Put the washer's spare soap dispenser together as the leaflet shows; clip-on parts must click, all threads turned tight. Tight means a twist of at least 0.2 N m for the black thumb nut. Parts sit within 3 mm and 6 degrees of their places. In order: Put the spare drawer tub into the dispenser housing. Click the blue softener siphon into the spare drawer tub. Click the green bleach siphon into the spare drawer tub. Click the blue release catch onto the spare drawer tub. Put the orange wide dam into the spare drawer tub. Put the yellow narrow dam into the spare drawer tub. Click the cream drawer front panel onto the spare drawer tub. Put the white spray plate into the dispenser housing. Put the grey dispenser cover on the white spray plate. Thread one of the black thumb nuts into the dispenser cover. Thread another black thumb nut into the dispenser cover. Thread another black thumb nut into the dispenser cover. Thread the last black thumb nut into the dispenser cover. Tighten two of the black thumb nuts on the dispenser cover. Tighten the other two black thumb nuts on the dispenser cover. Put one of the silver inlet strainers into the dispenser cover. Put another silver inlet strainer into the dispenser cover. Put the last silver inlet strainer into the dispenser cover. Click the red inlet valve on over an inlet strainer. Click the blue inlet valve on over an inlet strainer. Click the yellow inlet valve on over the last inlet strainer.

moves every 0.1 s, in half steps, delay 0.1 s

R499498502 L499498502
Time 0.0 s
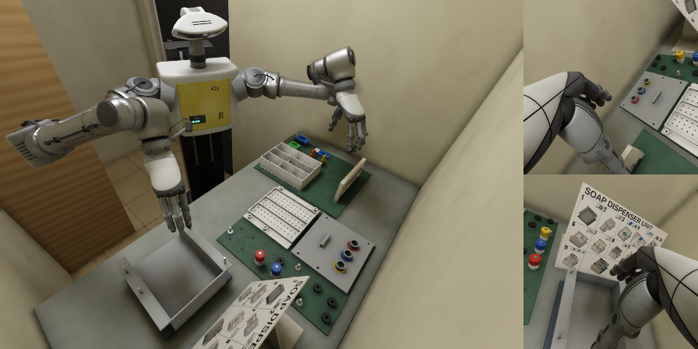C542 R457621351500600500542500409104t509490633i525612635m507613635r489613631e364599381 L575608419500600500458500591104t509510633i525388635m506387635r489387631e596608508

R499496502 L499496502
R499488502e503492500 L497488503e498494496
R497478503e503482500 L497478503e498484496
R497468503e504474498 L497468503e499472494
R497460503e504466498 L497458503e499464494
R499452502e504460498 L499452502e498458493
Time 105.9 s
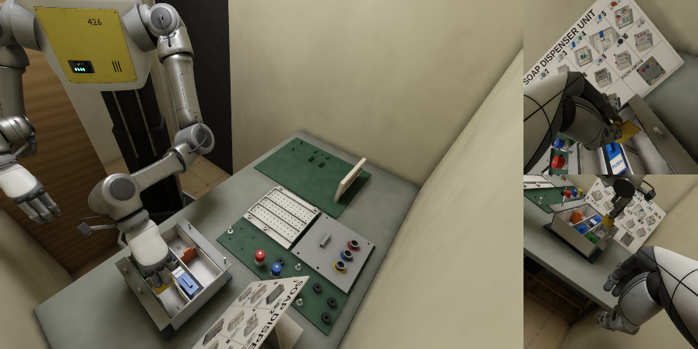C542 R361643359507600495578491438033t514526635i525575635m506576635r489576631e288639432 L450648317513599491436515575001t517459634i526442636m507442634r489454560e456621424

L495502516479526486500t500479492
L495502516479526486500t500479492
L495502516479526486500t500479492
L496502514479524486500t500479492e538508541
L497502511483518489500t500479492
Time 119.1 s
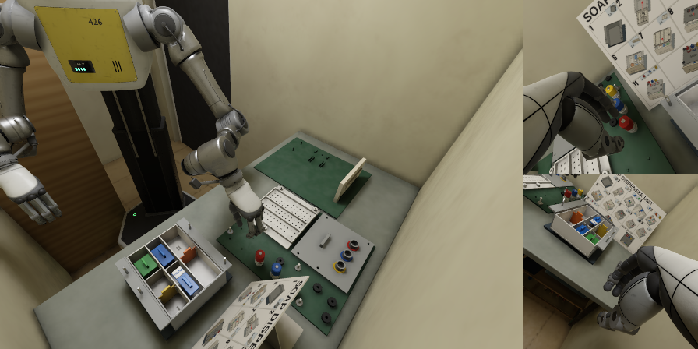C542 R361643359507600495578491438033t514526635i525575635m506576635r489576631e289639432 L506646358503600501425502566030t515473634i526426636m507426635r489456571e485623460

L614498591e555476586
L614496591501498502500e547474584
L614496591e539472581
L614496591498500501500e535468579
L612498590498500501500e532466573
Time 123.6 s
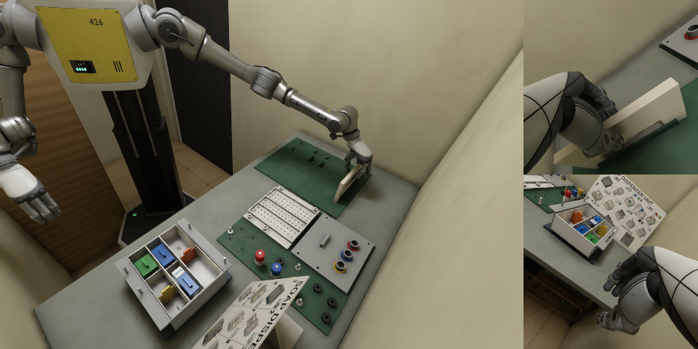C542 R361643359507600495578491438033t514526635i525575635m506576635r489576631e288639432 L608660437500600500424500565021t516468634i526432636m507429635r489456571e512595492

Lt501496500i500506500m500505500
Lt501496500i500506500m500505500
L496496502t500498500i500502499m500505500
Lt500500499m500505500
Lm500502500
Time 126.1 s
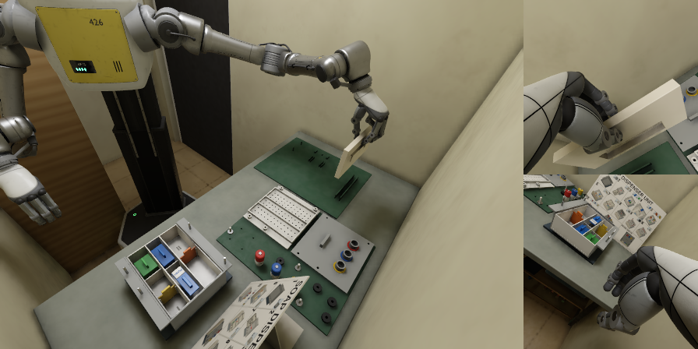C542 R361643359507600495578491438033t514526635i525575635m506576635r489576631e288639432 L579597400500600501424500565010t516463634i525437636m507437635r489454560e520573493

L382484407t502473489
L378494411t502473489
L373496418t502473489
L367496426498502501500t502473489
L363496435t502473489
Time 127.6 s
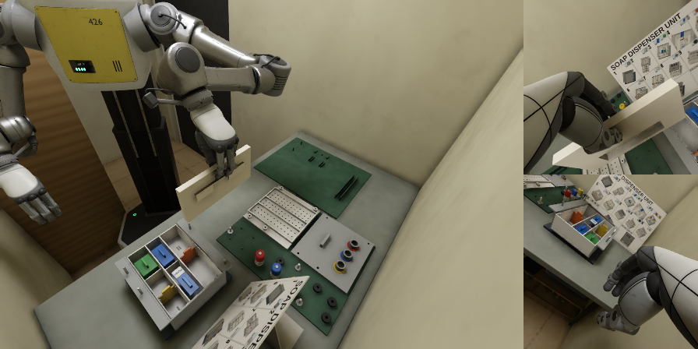C542 R361643359507600495578491438033t514526635i525575635m506576635r489576631e289639432 L474596358501600500425501567010t516463634i525437636m507437635r489454560e513565440

L350508487499502503500t500474489e453424396
L349532490t500474490e442434395
L352560495t500474490e424448391
L369586497t500474490e419482403
L393600498501502502500t500474490e421508420
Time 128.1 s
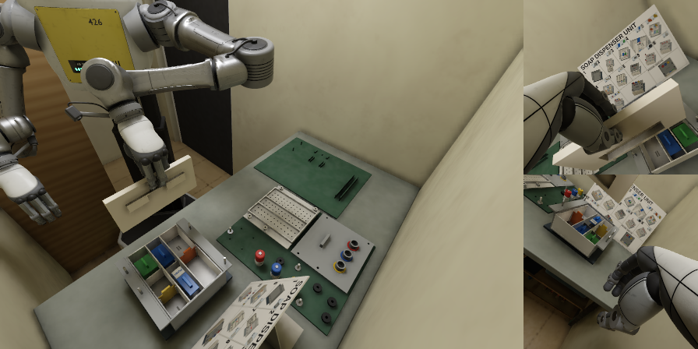C542 R361643359507600495578491438033t514526635i525575635m506576635r489576631e289639432 L436608355501600499426501567010t516463634i525437636m507437635r489454560e496551412

L430608501t500473489e441538450
L465608503t500473489e465558478
L488608504t500473489e483570498
L500608504t500473490m499511495e487570505
L502600504t499474490e489564508
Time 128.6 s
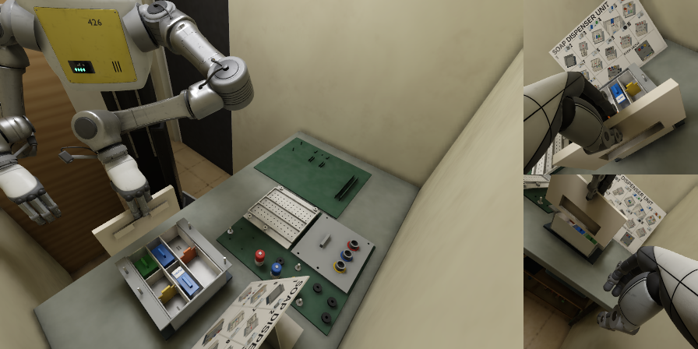C542 R361643359507600495578491438033t514526635i525575635m506576635r489576631e289639432 L427637354500600500426500568010t516463634i525437636m507437635r489454560e486565406

L499588503t499474490e488554507
L501560502t499473489
L502532504t499473489
L502510504t499474490
Lt499474490
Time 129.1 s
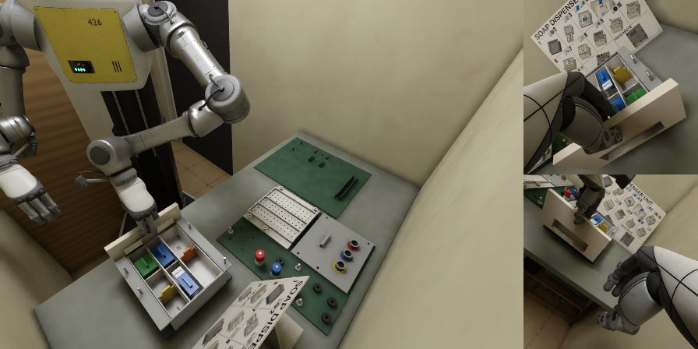C542 R361643359507600495578491438033t514526635i525575635m506576635r489576631e289639432 L426652355500600500426500568010t516463634i525437636m507437635r489454560e485574407

Lt499474490
Lt499474490
Lt499474490
Lt498474490
L501498502t498474490
Lt498474490
Lt498474490
Lt498474490
L499498503t498474490
Lt498474490
L501500502t498474490
L503500501498502501500t497474490
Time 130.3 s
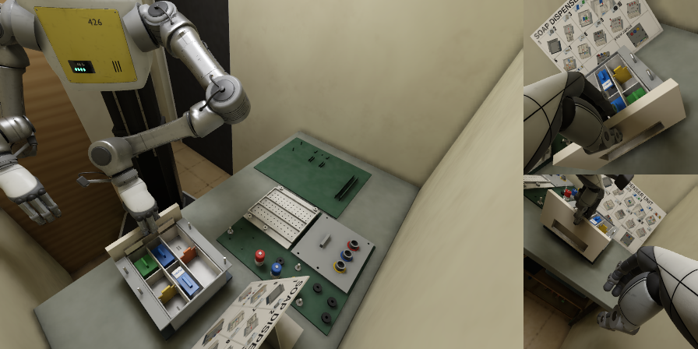C542 R361643359507600495578491438033t514526635i525575635m506576635r489576631e289639432 L427652355500600500426500568010t516463634i525437636m507437635r489454560e485574407

L506502499496502502500t497474490
L506502499t497474490
L505504497t497474490
L502506499t497474490
L498508501t497474490
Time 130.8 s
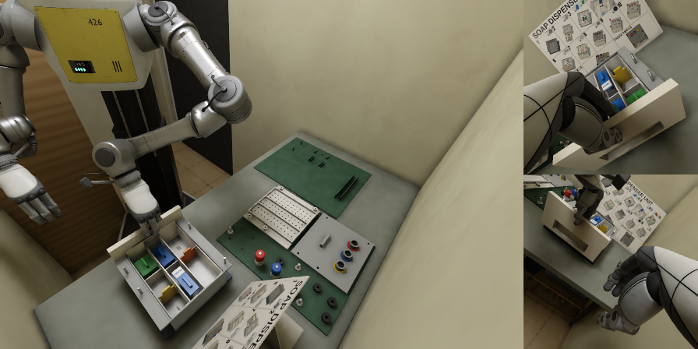C542 R361643359507600495578491438033t514526635i525575635m506576635r489576631e289639432 L428654354499600498427500568010t516463634i525437636m507437635r489454560e486575408

L499510503t497474490
L499508503t497474490
Lt496474490
Lt496474490
Lt496474490
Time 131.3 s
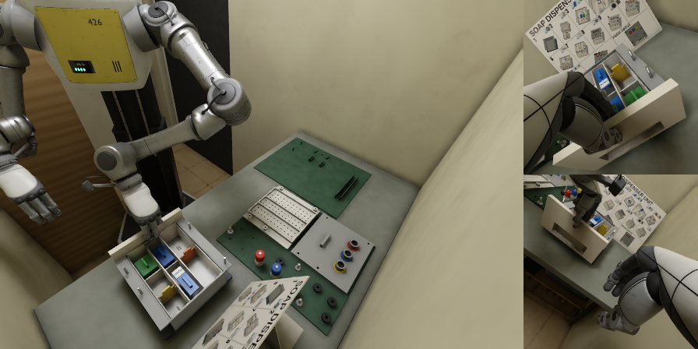C542 R361643359507600495578491438033t514526635i525575635m506576635r489576631e289639432 L428656354499600498427501568010t516463634i525437636m507437635r489454560e485576408

Lt496474490
L499502503t496474490
L499510503t496474490
L499516503t496474490
L499518503t496474490
L499516503t495474490
L499512503t495474490e496502497
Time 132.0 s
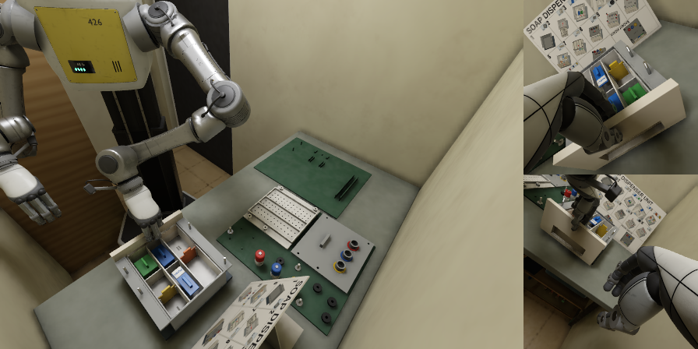C542 R361643359507600495578491438033t514526635i525575635m506576635r489576631e289639432 L428659354499600498427501568010t516463634i525438636m507437635r489454560e485578409

L501512502t495474490
L501512502t495475490m499510495
L501508502t495474490
L499502503t495474490
L499498503t495474490
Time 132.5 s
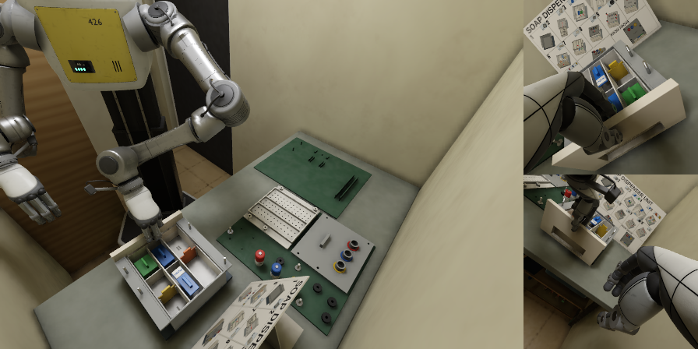C542 R361643359507600495578491438033t514526635i525575635m506576635r489576631e289639432 L428659354499600498427501568010t516464634i525438635m506438634r489454560e485578408

L499492503t495474490
L500490504t495474490
Lt494474490
Lt494474490
L499494503t494474490
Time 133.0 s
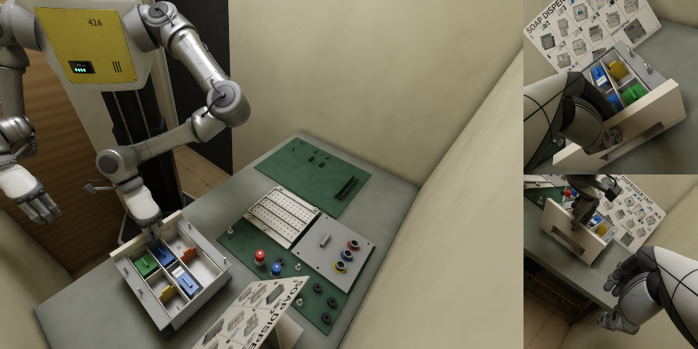C542 R361643359507600495578491438033t514526635i525575635m506576635r489576631e289639432 L428659354499600498427500568010t516464634i525438635m506437635r489454560e485577408

Lt494474490
L501496502t494474490
L502500499t494474490
Lt494474490
Lt494474490
Lt494474490
Lt494474490
Lt494474490
L503498501t496487496i499508497m500505498
Lt500499500i500500501m500501500
Lt500500499i500499500m500499500
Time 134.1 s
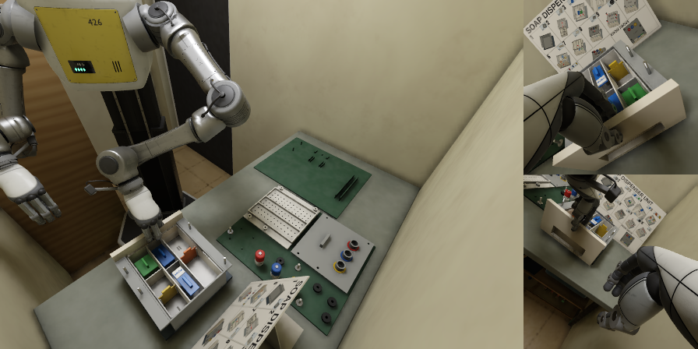C542 R361643359507600495578491438033t514526635i525575635m506576635r489576631e289639432 L428659353499600498427501568013t516466635i525437636m506437635r489454560e485578409

L501498502t500500499
L499486503i500499499m500498499
L499462503t500499500i500498500m500498500
L499444503t499503500i500495500m500495500r500500501e511464494
L499440503t499507500i500491500m500492501r500502505e510460493
L498452501t499506500i500492500m500493501r500501506
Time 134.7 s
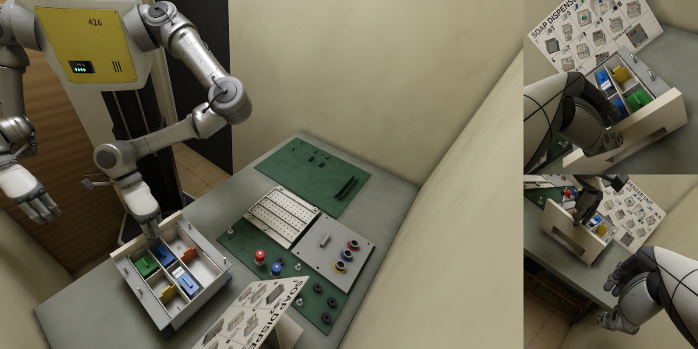C542 R361643359507600495578491438033t514526635i525575635m506576635r489576631e289639432 L428651353499600498427501568020t515469634i525433635m506433635r489454561e487572408

L499476503t500502500m500495500r500501506
Li501498500r500501506
hold
Lr500501503
hold
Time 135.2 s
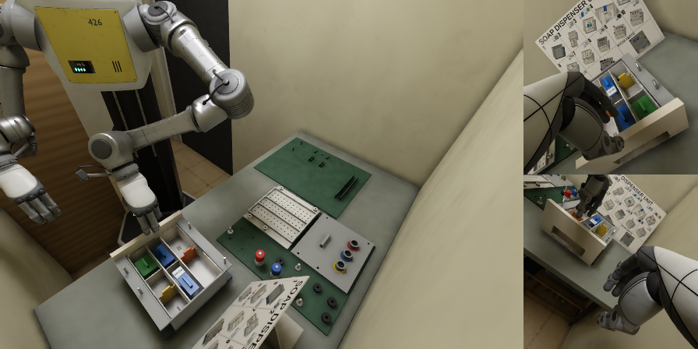C542 R361643359507600495578491438033t514526635i525575635m506576635r489576631e289639432 L428646353499600498427501568030t515472634i526426635m506426635r489456571e487570408

hold
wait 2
R499494503 L499494503
R499480503e500480496 L499480503e499482498
R499464503e500462496 L498464501e499464498
R499452503e501454497 L498452501e499454498
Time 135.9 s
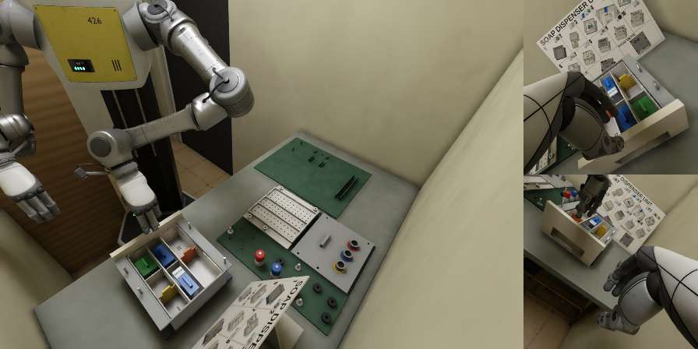C542 R361639359507600495578491438033t514526635i525575635m506576635r489576631e288635432 L428642353499600498427501568030t515472634i526426635m506426635r489457571e487566407

R499454503e501456497 L499454503e500458500
R501462502e502458499 L499462503e498462501
R500480500e500474500 L499480503e497478499
hold
hold
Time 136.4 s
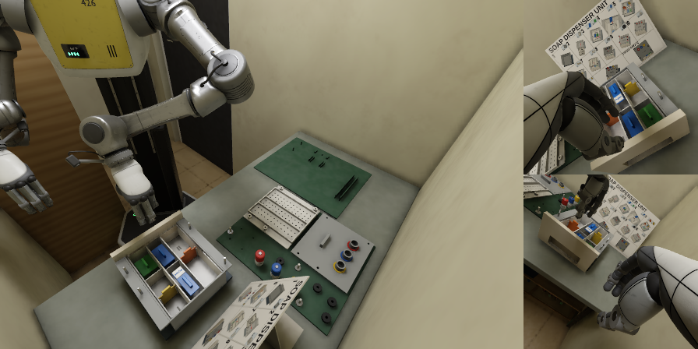C542 R361631359507600495578491438033t514526635i525575635m506576635r489576631e288627432 L428635354499600498427500568030t515472634i526426635m506426635r489457571e487559408

R499496503
L501496502
hold
B504503500
B513512499
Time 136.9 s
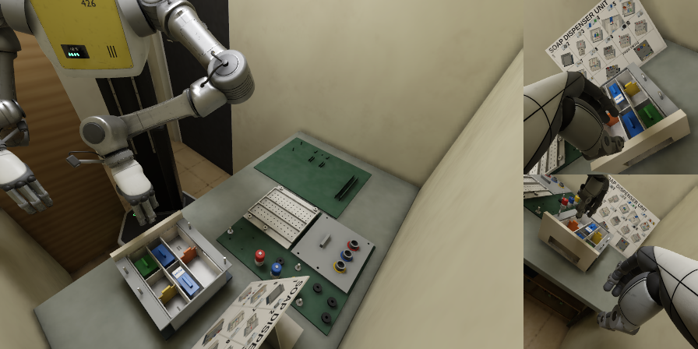C542 R361631359507600495578491438033t514526635i525575635m506576635r489576631e289627432 L429635353499600498427501568030t515472634i526426635m506426635r489457571e488559407

B523522498
B533531498
B540537498
B543541497
B542540497
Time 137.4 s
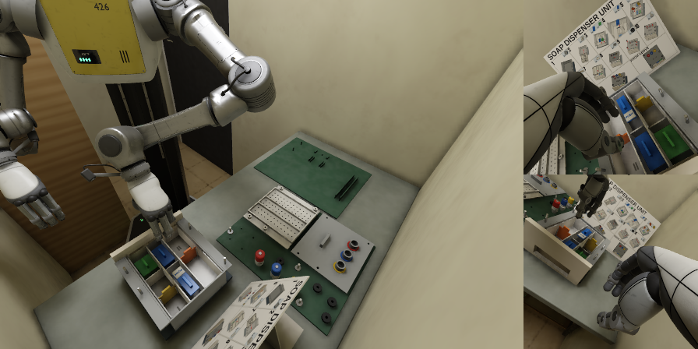C542 R381631344507600495578491438033t514526635i525575635m506576635r489576631e308627418 L448636338499600498427500569030t515472634i526426635m506426635r489457571e507559392

B538536498
B532529498
B522521499
B511510500
hold
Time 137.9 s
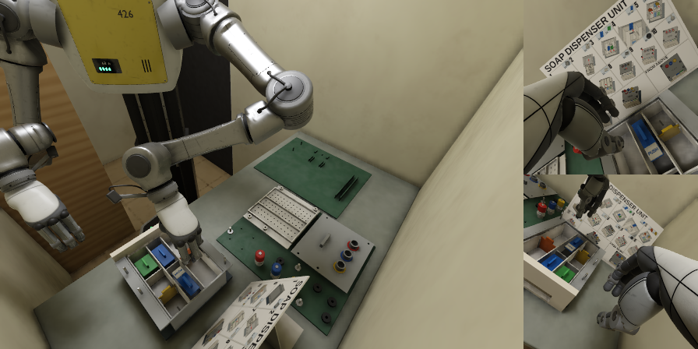C542 R396631333507600495578492437033t515526635i525575635m506576635r489576631e323627408 L464636326499600498428500569030t515472634i526426635m506426635r489457571e522559380

hold
hold
hold
hold
hold
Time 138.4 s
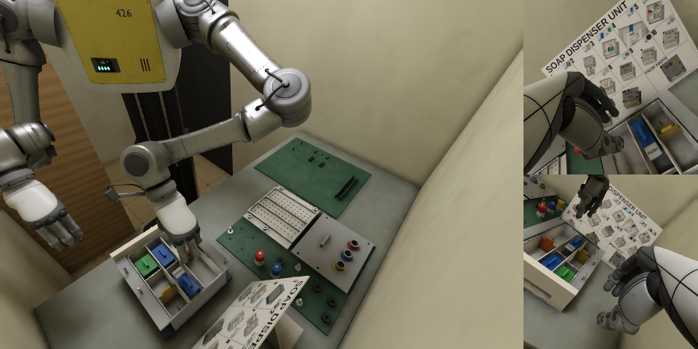C542 R395631333507600495578491437033t515526635i525575635m506576635r489576631e324627408 L463635327499600498428501569030t515472634i526426635m506426635r489457571e522559380

hold
hold
hold
hold
Le501516506
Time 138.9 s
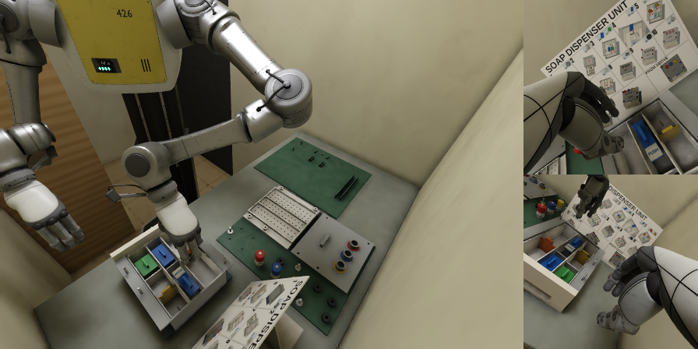C542 R395631334507600495578491437033t515526635i525575635m506576635r489576631e324627408 L462635327499600498428501569030t515472634i526426635m506426635r489457571e522559380

Le504564528
L498498501e497604545
Le490620556
Le477620558
Le464618559
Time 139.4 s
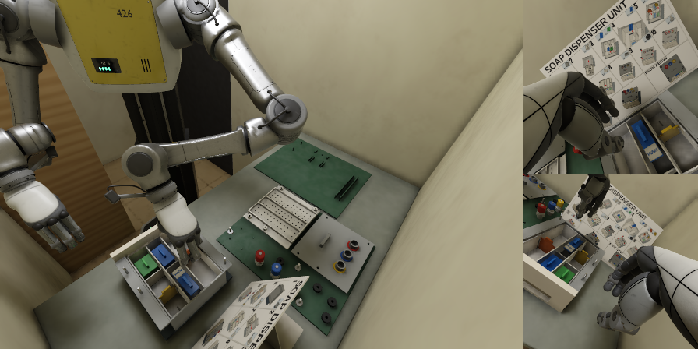C542 R395631334507600495578491437033t515526635i525575635m506576635r489576631e324627408 L462635327498600499428500569030t515472634i526426635m506426635r489457571e521583392

Le452612558
Le440606556
Le430598555
Le417592553
Le409582550
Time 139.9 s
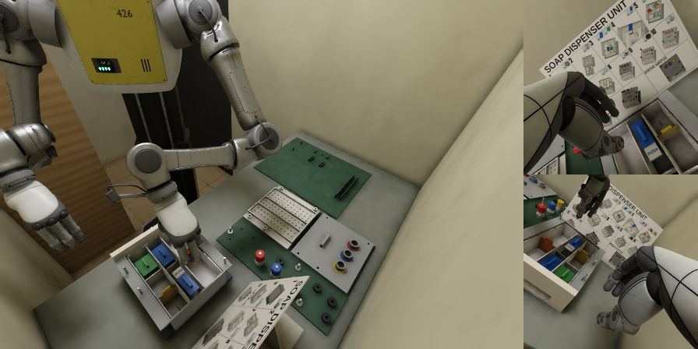C542 R395631333507600495578491437033t515526635i525575635m506576635r489576631e324627408 L462635327498600499428499569030t515472634i526426635m506426635r489457571e504609406

Le400572546
Le393562543
Le387552539
Le390538533
L499500503e431520520
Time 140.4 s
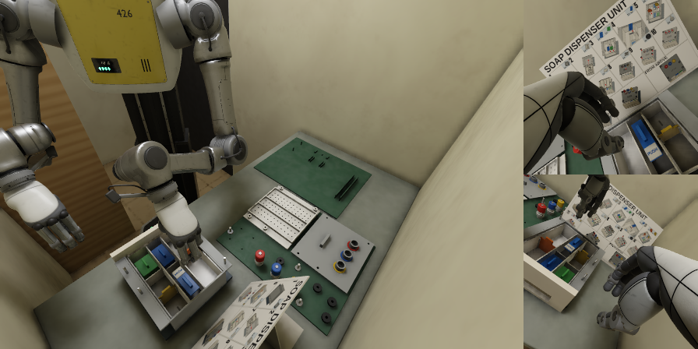C542 R395631333507600495578491437033t515526635i525575635m506576635r489576631e324627408 L462635327498600499428499569030t515472634i526426635m506426635r489457571e477624417

Le474506507
L503498501
hold
hold
R491498509 L506498506t499504500i500496500m500496501
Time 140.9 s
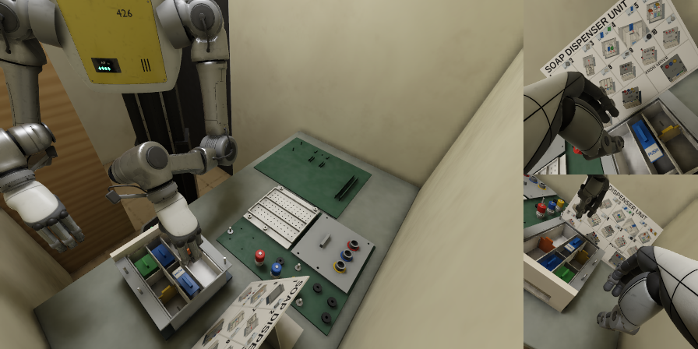C542 R395631333507600495578491437033t515526635i525575635m506576635r489576631e324627408 L463635327499600498428500569030t515472634i526426635m506426635r489457571e474625418

R479498516500498500500 L518496513t499507500i500493500m500493501
R459500529500496500500 L548496526t498510500i500490500m500490500
R446502539500494500500 L577498540500502500500t498510500i500490500m500490500
R455508534500494500500 L603498558500510500500t499509500i500491500m500491500
R473514522500494500500 L617498571500522500500e595504585
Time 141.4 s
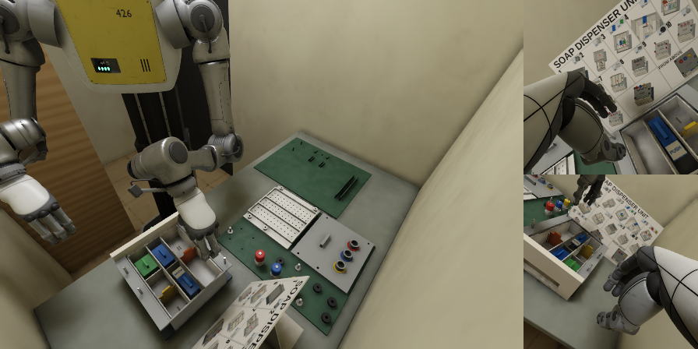C542 R385632340507600495580491440033t515526635i525575635m506576635r489576631e314626416 L478635335499600498430500572057t513485634i526412635m506413636r489457571e483627428

R488512511 L623500578500542500500e620492610
L621502584500560500500e634472632
L615510592500574500500
L605522600500580500500
L596546607500582500500
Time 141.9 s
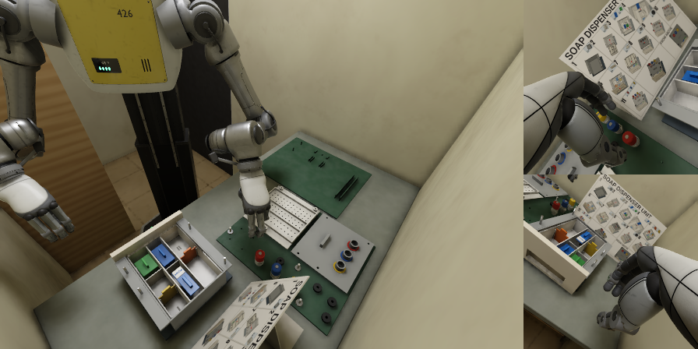C542 R384634341507600495581491442033t515526635i525575635m506576635r489576631e312626418 L508638357499600500479500598062t512488634i526410635m506410636r489457571e517617464

L589572611500582500500
L584594616498582501500
L578602617498578501500e581366581
L567596609498568501500e562390539
L551582593498556501500e542426509
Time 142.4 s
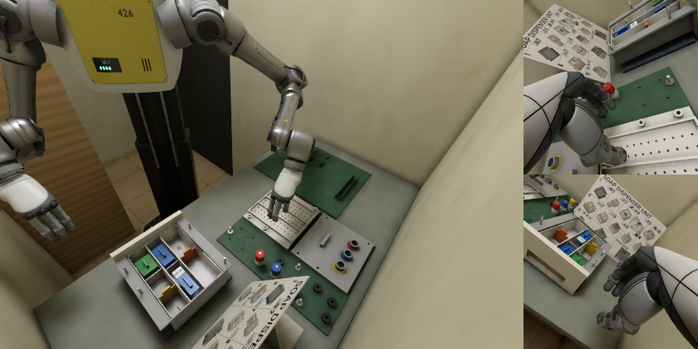C542 R384634341507600495581491441033t515526635i525575635m506576635r489576631e312626417 L529661387500600500549500587062t512488634i526410635m506410636r489457571e540585491

L529556561498538501500
L514530533501520502500
R496498502 L503512514503508501500
hold
hold
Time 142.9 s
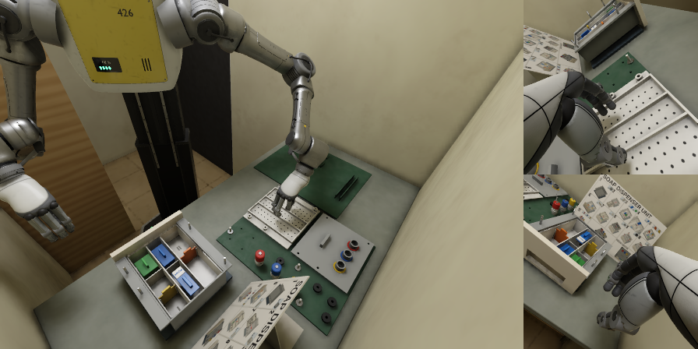C542 R384634341507600495581491441033t515526635i525575635m506576635r489576631e312626418 L534669395500600499565501576062t512488634i526410635m506410636r489457571e543580491

hold
L497506504
L496516505
L497530504
L499540503
L498534501
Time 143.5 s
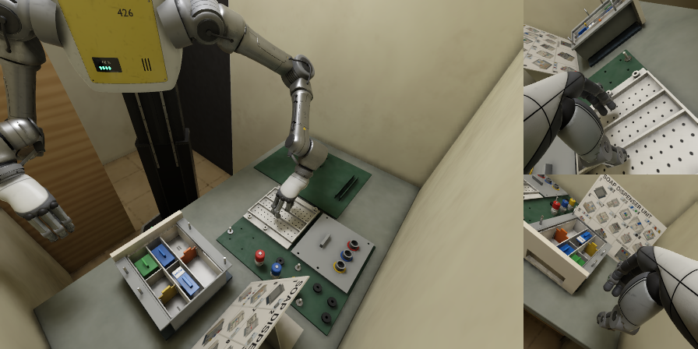C542 R384634341507600495581491441033t515526635i525575635m506576635r489576631e312626417 L534674396499600499565501576062t512488634i526410635m506410636r489457571e541584489

L496520500
L498508501
L497502504
hold
Lm501499500
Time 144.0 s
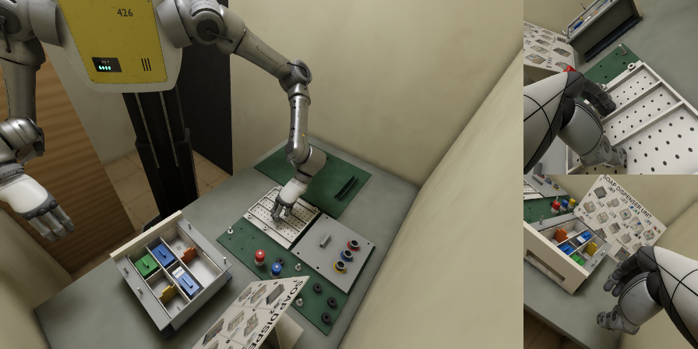C542 R384634341507600495581491441033t515526635i525575635m506576635r489576631e312626418 L534678396500600499565501576062t512488634i526410635m506410635r489457571e540586489

Lt501497500i500502500m501502500
Lt501494500i500505500m500505500
Lt501495500
Li500505500m500505500
Lt501495500i500505500m500505500
Li500505500m500505500
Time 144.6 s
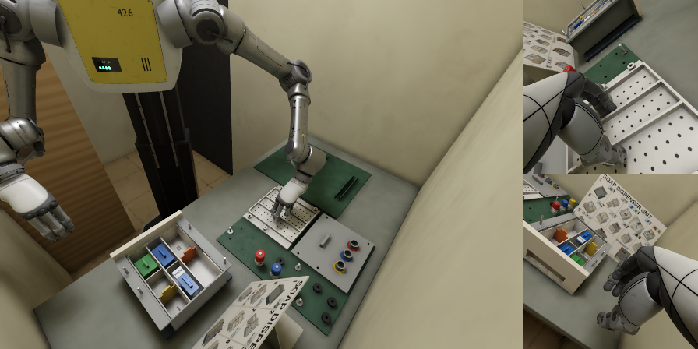C542 R384634341507600495581491441033t515526635i525575635m506576635r489576631e312626417 L534678396500600499565500576055t513486634i526415635m507416635r489457571e540586489

Li500505500m500501500
Lt501495500i499500500m500499500
hold
Lt501495500
L497500504t501495500
L496492502t501495500
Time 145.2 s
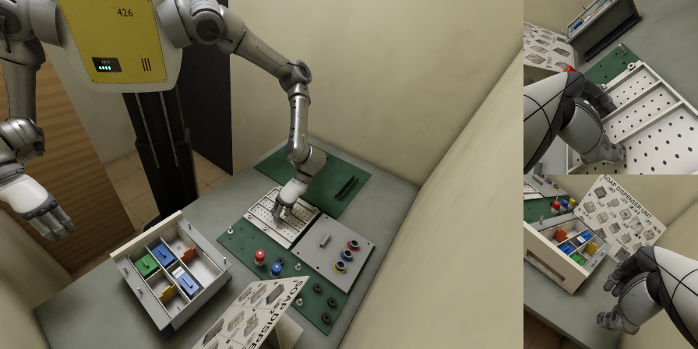C542 R384634341507600495581491441033t515526635i525575635m506576635r489576631e312626417 L534678396500600500565500576050t513482634i525416636m507416635r489457571e540586489

L496474502t501495500
L494438497t500496499i500503499m500502499
L484406491t501486497i500508499m500508498r500499498
L459388470t502478494i499512498m500512497r500500497
L433386448t499503501i500499501m500499501r500500501
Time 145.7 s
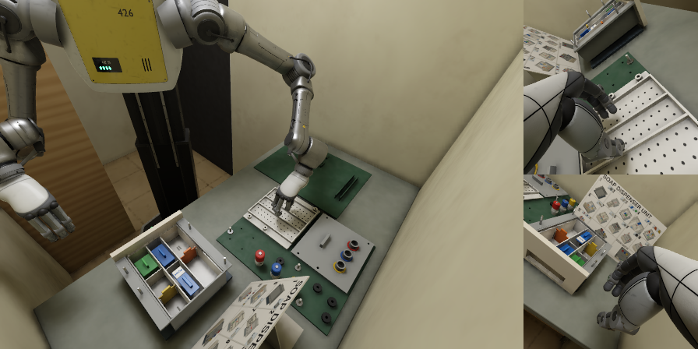C542 R384634341507600495581491441033t515526635i525575635m506576635r489576631e312626418 L531664394500600500565500576032t515470632i525422635m507421634r489456570e545577491

L409402427t498508503i501498501m500498502
L393428413t499506503i501501501m500501502
L386460405e484578413
L386482405498502501500t501495500i500505500m500505500e470594400
L383492407t501495500i500505500m500505500e458592391
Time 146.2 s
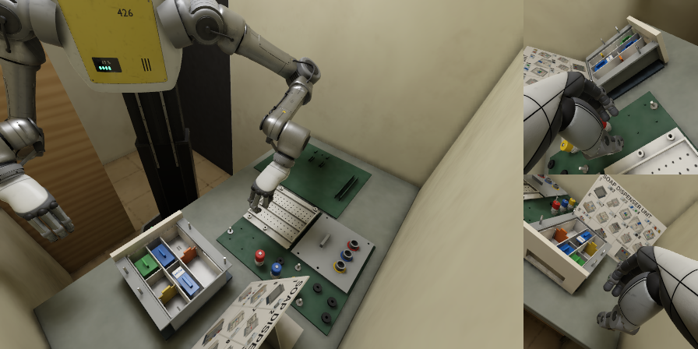C542 R384634341507600495581491441033t515526635i525575635m506576635r489576631e312626417 L506645372500600500565500576029t515470634i526426635m507425635r489456572e543589472

L384496409498502501500t501496500i500505500m500505500e451582386
L383496407498502501500t501496500i500505500m500505500e442572381
L384498409t501497500i500505500m500505500e436564380
L385498408497504499500t501496500i500505500m500505500e429552379
L386498410t501496500i500506500m500505500
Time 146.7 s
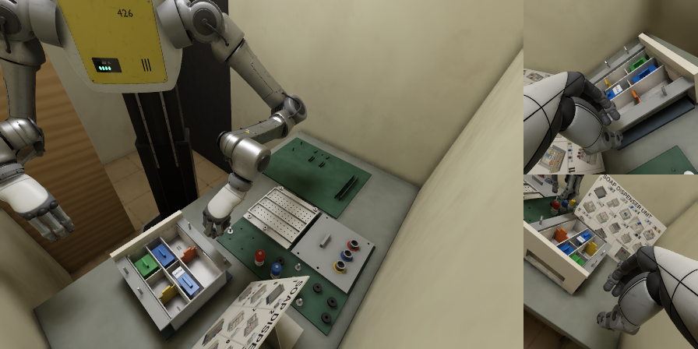C542 R384634341507600495581491441033t515526635i525575635m506576635r489576631e312626417 L476645347500600500566500575014t516464634i526434636m507433636r489456572e528607440

L397498420i500506500m500505500
L414502435498502501500t501496500i500506500m500506500
L445510457i500506500m500506500
L472518479t501496500i500505499m500506499
L493514495t501496500i500503499
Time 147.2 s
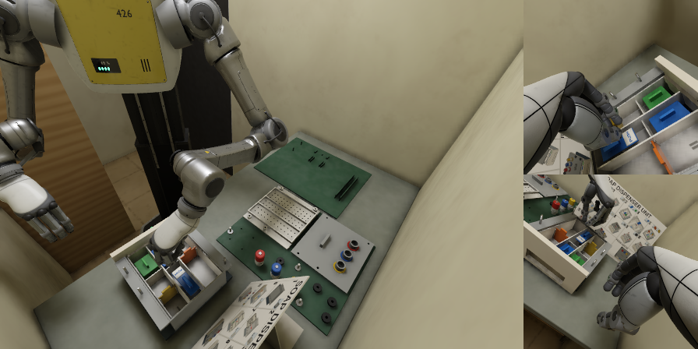C542 R383634341507600495581491441033t515526635i525575635m506576635r489576631e312626418 L454646329500600500568500573000t517458634i526443636m507442636r489456572e514612421

Lm500502500
Lt501493497i499505498m500504498r500500499
Lt502483493i497510497m499508496r500500497
Lt502482492i497510496m499509495r500500497
Lt500492497i498505498m500503499r500500497
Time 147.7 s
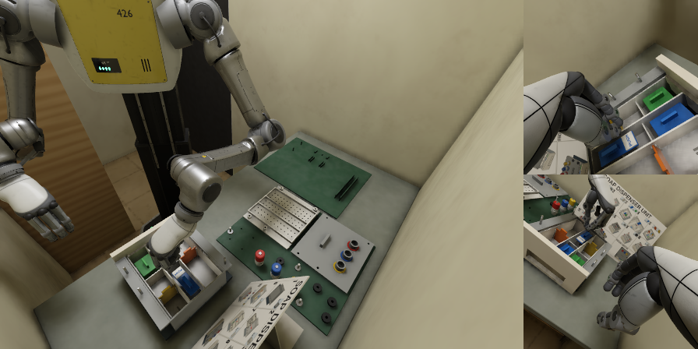C542 R383634341507600495581491441033t515526635i525575635m506576635r489576631e312626418 L453648329500600499568501573000t518454633i526445635m506447634r489456569e514612422

Lt500499500i499502499m500499501r500500497
L501498502t500500499i499501500r500500497
Lt500499499r500500497
L501498502r500499498
Li500502499
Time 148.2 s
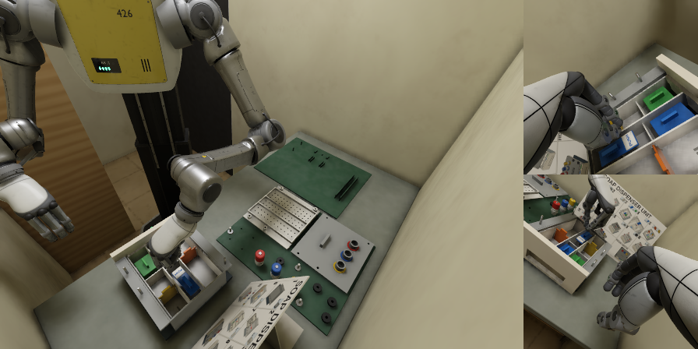C542 R383634341507600495581491441033t515526635i525575635m506576635r489576631e312626418 L454648329500600499568501573000t518456633i526445636m506447635r489456564e514612422

Lr500499500
L503498505t500501500i500499500m500497500r500500501
L510498510t497513502i501486502m501483502r500501504
L528498526t495527502i501475502m501472502r500501506
L556498547500498500500t495529500i501472500m500471500r500501506
L582500569i499479498m500480499r500500503
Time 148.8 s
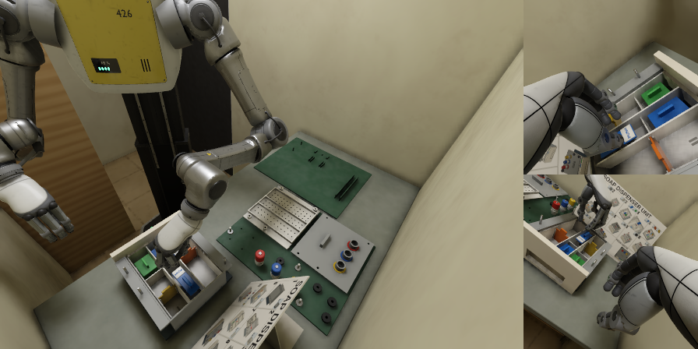C542 R383634341507600495581491442033t515526635i525575635m506576635r489576631e312626418 L460647334500600499567501574043t513480635i527421637m507420636r489457570e519611428

L600500586500498500500
L609500595
L612500596502498499500e566452612
L611500594e559442611
L610500592503498501500e555430609
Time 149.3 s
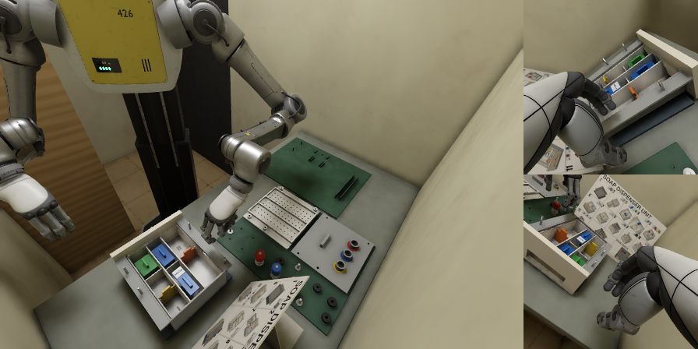C542 R384634341507600495581491441033t515526635i525575635m506576635r489576631e312626418 L488648358500600499566501575062t512488634i526410635m507410635r489456571e536600458

L611502594
L611510594502498499500
L611528594
L611556594502498499500e515438576
L604576589e502462558
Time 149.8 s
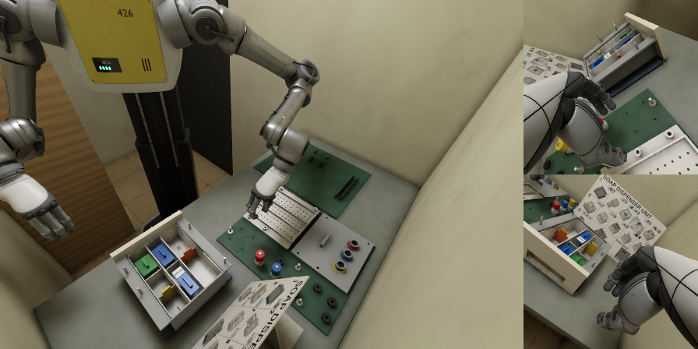C542 R384634341507600495581491441033t515526635i525575635m506576635r489576631e312626417 L518654382500600499565501576062t512488634i526410635m507410635r489456571e546579484

L591584578
L566570557
L537544534
L516518516
L504504507
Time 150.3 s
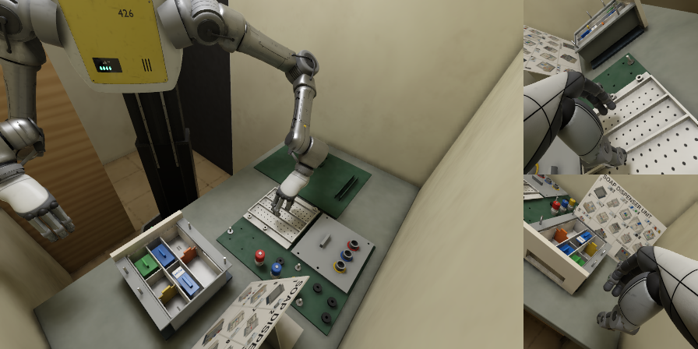C542 R384634341507600495581491441033t515526635i525575635m506576635r489576631e312626417 L534669395500600499565501576062t512488634i526410635m507410635r489456571e545577489

hold
L496498502500500500500
hold
hold
L496504500
L496514500
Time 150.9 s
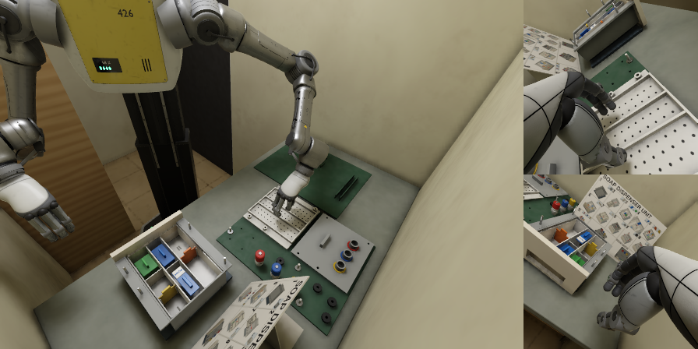C542 R384634341507600495581491441033t515526635i525575635m506576635r489576631e312626417 L534670396500600500565501576062t512488634i526410635m507410635r489456571e545578489

L496528500
L496538502
L496532502
L498520501
hold
